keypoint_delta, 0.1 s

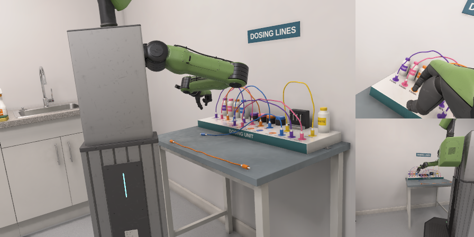R 118 260 1609, 8 89 44, 72 -36 59, 12, tips 15 28 124, 15 66 125, 6 43 74, -10 40 66. Base. Camera 1220, -2 19 98, 100 9 0

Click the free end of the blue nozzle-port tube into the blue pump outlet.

R500499496498501499504497505t500501500i500500500m500500500r500500500 B489500498
